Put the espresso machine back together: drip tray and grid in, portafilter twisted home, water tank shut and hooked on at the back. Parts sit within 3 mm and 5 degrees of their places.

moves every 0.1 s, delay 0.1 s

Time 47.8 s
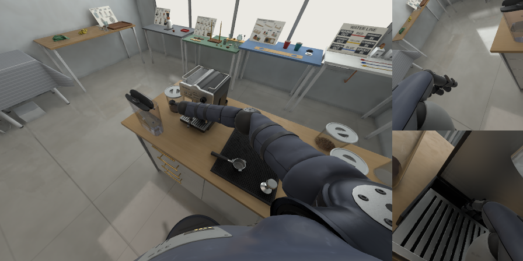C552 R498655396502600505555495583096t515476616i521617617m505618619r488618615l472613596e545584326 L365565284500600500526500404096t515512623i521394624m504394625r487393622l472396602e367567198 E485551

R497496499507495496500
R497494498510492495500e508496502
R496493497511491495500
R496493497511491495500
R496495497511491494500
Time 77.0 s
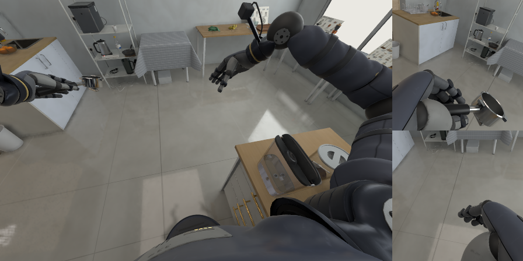C552 R518566357442577473486524596096t515488623i521606624m504606625r487607622l472604602e615550305 L399561343533566568589503454011t514464626i523435625m504442622r488425622l473423609e374584246 E485551

B520501500
L501497495 B510501500
B502501497
B499501492
B499501486
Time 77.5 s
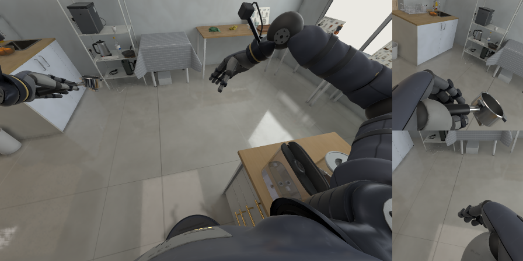C552 R518566357442577473486524596096t515488623i521606624m504606625r487607622l472604602e615550306 L399561343533566568589503454010t514464626i523435625m504442622r488425622l473423609e374584246 E485551

B499501479
R502501502 B499501473
B498501467
L502499500 B498501462
R502499497500501500500 B498501456
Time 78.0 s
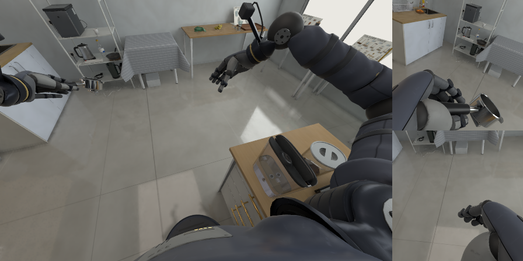C552 R518566357442577473486524596096t515488623i521606624m504606625r487607622l472604602e614550307 L399561343533566568589503454009t514463626i523434625m504443622r488425622l473423609e374584244 E485551

B498501451
B497501446
B497501441
L501498499 B497501436
R501499499 B497501432
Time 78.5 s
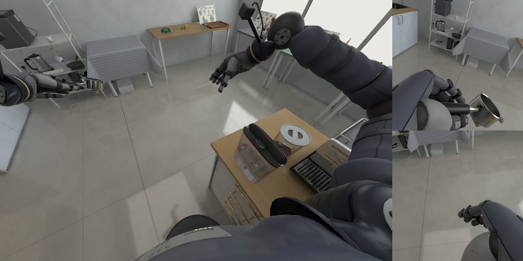C552 R519566357442577473487524596096t515488623i521606624m504606625r487607622l472604602e613550308 L399561343533566568589503454009t514463626i523434625m504443622r488425622l473423609e373585244 E485551

B497501429
B497501426
B496501423
B496501420
L501498499 B497501419
